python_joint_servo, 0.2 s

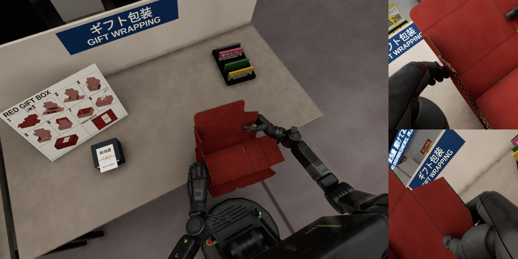R joints 4 18 -5 80 123 -41 -20, 489 -155 906, 21 98 1, 97 -21 9, 0, tips 17 42 123, 21 57 124, 5 51 124, -12 48 120, -27 52 109. L joints 6 55 -53 128 -23 -36 72, 362 126 885, 42 -28 -87, -80 33 -49, 96, tips 15 21 118, 19 -112 120, 4 -115 121, -12 -116 117, -28 -111 97. Torso joints 367. Base. Camera 233 237 1818, 34 -18 -92, -44 -90 1
right.servo_j([0.068, 0.314, -0.081, 1.388, 2.152, -0.722, -0.351])
right.gripper.move(0.000)
right.move_thumb(0.017, 0.042, 0.123)
right.move_index(0.021, 0.057, 0.124)
right.move_middle(0.005, 0.051, 0.124)
right.move_ring(-0.012, 0.048, 0.120)
right.move_little(-0.027, 0.052, 0.109)
left.servo_j([0.113, 0.959, -0.919, 2.230, -0.394, -0.623, 1.262])
left.gripper.move(0.096)
left.move_thumb(0.015, 0.021, 0.118)
left.move_index(0.019, -0.112, 0.120)
left.move_middle(0.004, -0.115, 0.121)
left.move_ring(-0.012, -0.116, 0.117)
left.move_little(-0.028, -0.111, 0.097)
torso.move(0.367)
base.move(0.000, 0.000, 0.000)

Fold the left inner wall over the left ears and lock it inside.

right.servo_j([0.069, 0.312, -0.084, 1.387, 2.150, -0.724, -0.353])
right.move_thumb(0.012, 0.065, 0.112)
right.move_index(0.020, 0.048, 0.121)
right.move_middle(0.005, 0.036, 0.115)
left.servo_j([0.113, 0.869, -0.948, 2.231, -0.424, -0.714, 1.198])
left.move_thumb(0.015, 0.022, 0.118)
left.move_index(0.025, -0.117, 0.118)
left.move_middle(0.004, -0.115, 0.120)
left.move_ring(-0.012, -0.116, 0.116)
left.move_little(-0.029, -0.113, 0.096)
